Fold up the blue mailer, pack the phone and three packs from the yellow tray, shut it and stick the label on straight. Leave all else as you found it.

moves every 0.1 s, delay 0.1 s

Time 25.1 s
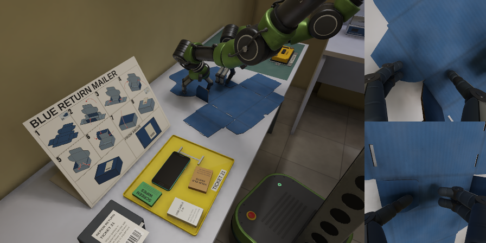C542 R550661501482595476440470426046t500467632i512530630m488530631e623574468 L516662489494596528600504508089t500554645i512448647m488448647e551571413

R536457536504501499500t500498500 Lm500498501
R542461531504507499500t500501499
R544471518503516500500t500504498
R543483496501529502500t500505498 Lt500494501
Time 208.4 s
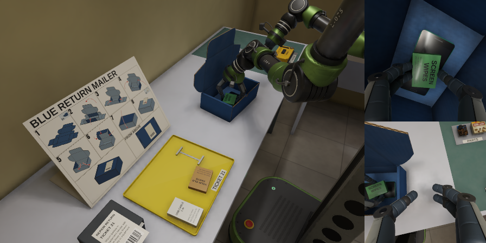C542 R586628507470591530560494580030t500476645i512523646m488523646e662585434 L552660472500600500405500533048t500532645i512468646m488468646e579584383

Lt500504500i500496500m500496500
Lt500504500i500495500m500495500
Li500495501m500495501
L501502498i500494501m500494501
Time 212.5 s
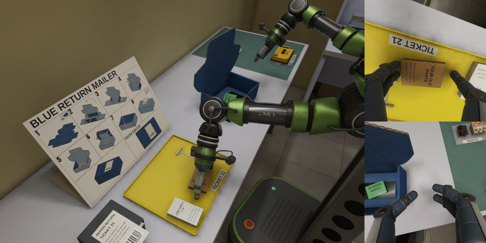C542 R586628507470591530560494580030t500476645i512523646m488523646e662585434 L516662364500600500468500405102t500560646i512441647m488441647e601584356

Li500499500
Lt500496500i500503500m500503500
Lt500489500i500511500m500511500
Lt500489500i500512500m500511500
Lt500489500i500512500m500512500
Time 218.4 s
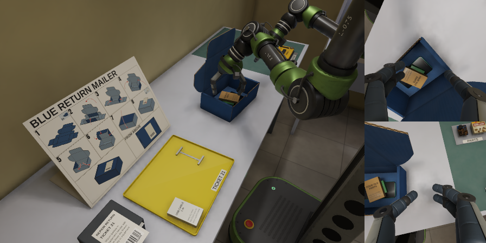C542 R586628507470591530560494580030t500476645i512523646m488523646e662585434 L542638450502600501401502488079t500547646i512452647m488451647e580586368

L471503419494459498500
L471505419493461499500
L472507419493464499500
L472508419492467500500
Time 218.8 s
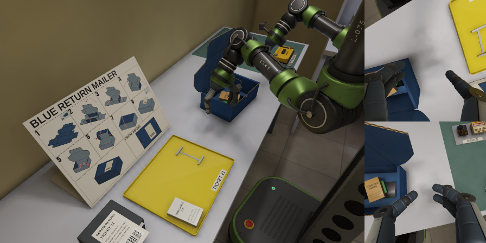C542 R586628507470591530560494580030t500476645i512523646m488523646e662585434 L533639425505600498416503446083t500551646i512451647m488451647e583586359

L473509419492470500500
L473510419493473501500
L473510419494476502500
L473510419495479503500
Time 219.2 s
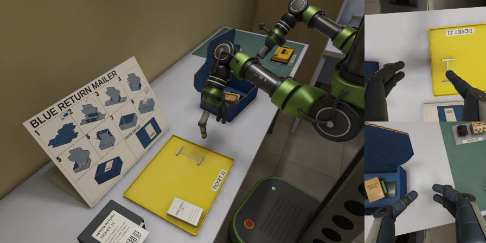C542 R586628507470591530560494580030t500476645i512523646m488523646e662585434 L525641400508599492439499421083t500551646i512451647m488450647e589585354

L473510419496483503500
L472511418498486503500
L472512418500490504500
L472513418502494505500
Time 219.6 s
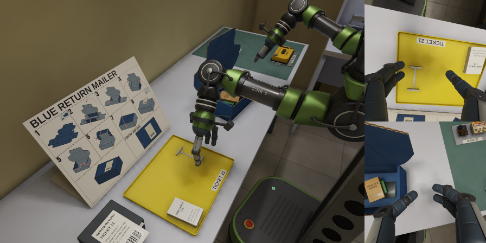C542 R586628507470591530560494580030t500476645i512523646m488523646e662585434 L516644375508599491457495410083t500551646i512451647m488450647e595585355

L473514419504498505500
L473516419507502506500
L478514431506503506500
L485509454504503505500
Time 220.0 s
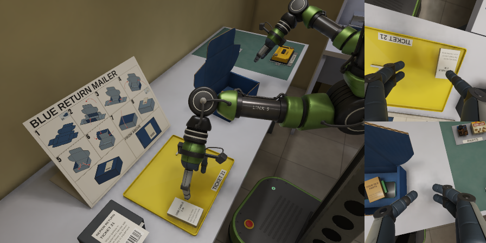C542 R586628507470591530560494580030t500476645i512523646m488523646e662585434 L507648350504600496462498408083t500551646i512451647m488450647e597585361

L493504476
hold
hold
hold
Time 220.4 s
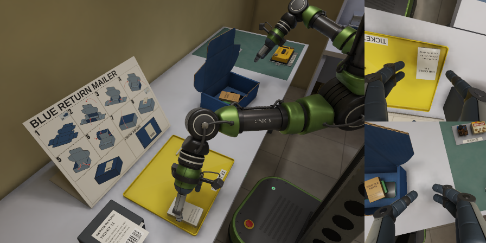C542 R586628507470591530560494580030t500476645i512523646m488523646e662585434 L504651339500600500459500409083t500551646i512451647m488450647e596585364

L500504500500501500500t500496500i500504500m500504500
L499508500t500495500
L499516500i500505500m500504500
L500522499t500495500i500505500m500505500
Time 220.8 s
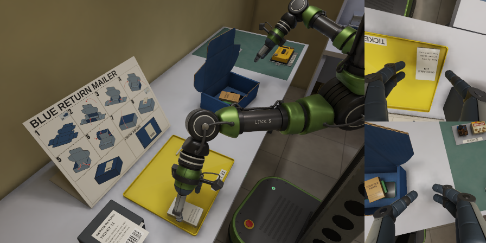C542 R586628507470591530560494580030t500476645i512523646m488523646e662585434 L503652339500600500459500409078t500548646i512453647m488453647e596585364

L501523499t500499500i500501500m500501500
L501520500t500495500i500503500m500503500
L503513504t500498500
L504507508t500497500i500503500m500503500
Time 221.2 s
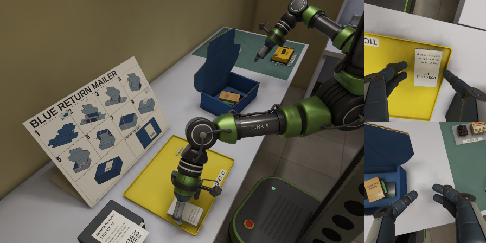C542 R586628507470591530560494580030t500476645i512523646m488523646e662585434 L503658338500600500459500409071t500544646i512457647m488456647e595585364

L504502508t500501500i500501500m500501500
Lm500501500
L502496501t500501500
L500494499
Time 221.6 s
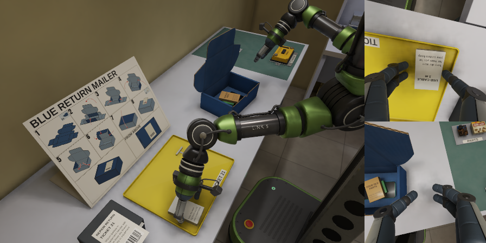C542 R586628507470591530560494580030t500476645i512523646m488523646e662585434 L504660341500600500459500409068t500543646i512459647m488458647e595585364

L499495496
L498498494
L499506495
L499512497
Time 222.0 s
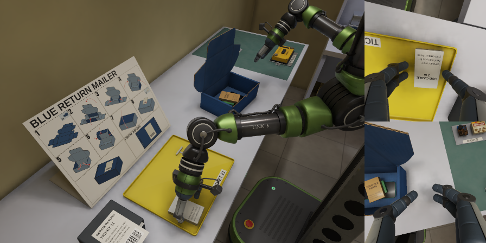C542 R586628507470591530560494580030t500476645i512523646m488523646e662585434 L504659340500600500458500409068t500543646i512459647m488458647e595585364

L500512498
L500507499
hold
Lt500492500i500508500m500508500
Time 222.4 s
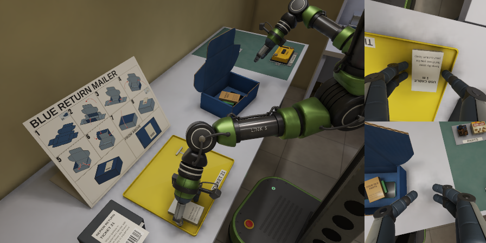C542 R586628507470591530560494580030t500476645i512523646m488523646e662585434 L503662339500600500459500409067t500542646i512458647m488458647e594585364

Lt500488500i500512500m500512500
Lt500488500
Lt500495500i500511500m500512500
Li500501500m500501500
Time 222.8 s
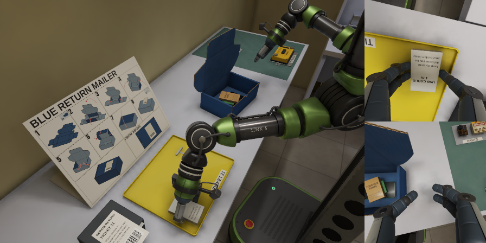C542 R586628507470591530560494580030t500476645i512523646m488523646e662585434 L503662339500600500459500409052t500534646i512465647m488465647e594585364

Lt500495498i500503499m500502499
Lt500491498i500505499m500504499
Lt500490498i500506499m500506499
Li500508499m500507499
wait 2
L502488503500501500500
L504475511500502499500
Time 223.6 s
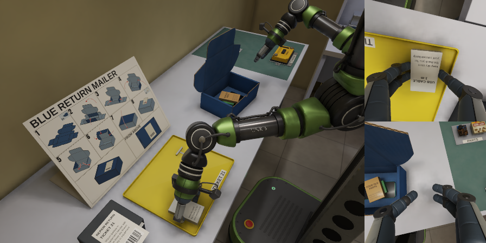C542 R586628507470591530560494580030t500476645i512523646m488523646e662585434 L503662339500600500459500409050t500533645i512465646m488465646e594585364

L509461530499504497500
L516456550499507495500
L523457567499510494500
L526461575499513495500
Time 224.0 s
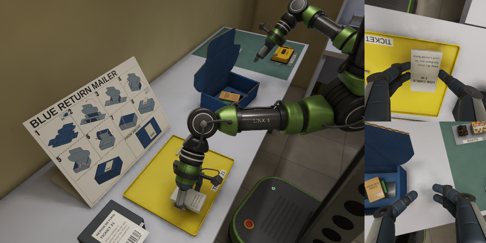C542 R586628506470591530560494580030t500476645i512523646m488523646e662585434 L505653346502600499455500411050t500533645i512466646m488465646e597585363

L528467580500516496500
L529473582500518497500
L530479583500520498500
L532483584500522499500
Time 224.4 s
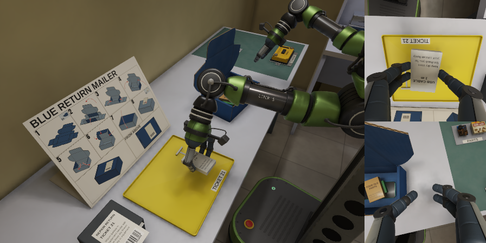C542 R586628507470591530560494580030t500476645i512523646m488523646e662585434 L513641371506600497442501419050t500533645i512466646m488465646e600584355

L533487585500524500500
L534491585501526501500
L535494585501528502500
L536497585501530502500
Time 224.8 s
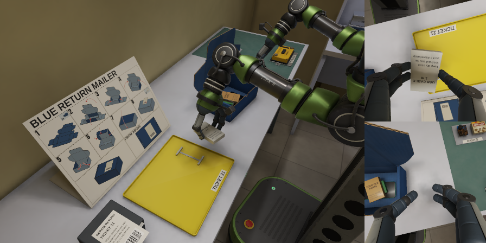C542 R586628507470591530560494580030t500476645i512523646m488523646e662585434 L523637397505600494424500435050t500533645i512466646m488465646e594585350

L537499585501531502500
L537500585501532502500
L537501585501533501500
L537502584502534501500
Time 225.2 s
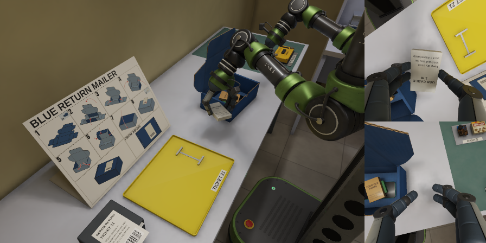C542 R586628507470591530560494580030t500476645i512523646m488523646e662585434 L533636424500600493407497463050t500533645i512466646m488465646e585586356

L537504584503535499500
L537506584503536498500
L535510582504537497500
L532516577505535497500
